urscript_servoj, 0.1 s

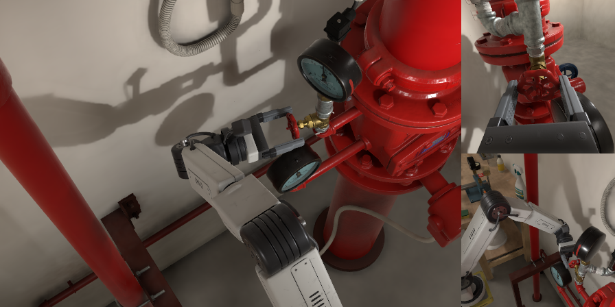R joints -1 32 104 -79 101 -41, 510 -179 1182, -26 -97 0, -97 26 -1, 53. Camera 71 183 2429, 34 -18 -92, -54 -84 -3
servoj([-0.0089, 0.5638, 1.8237, -1.3721, 1.7559, -0.7223])
rq_move(57)

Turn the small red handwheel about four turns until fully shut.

servoj([-0.0088, 0.5637, 1.8234, -1.3716, 1.7557, -0.4622])
rq_move(89)
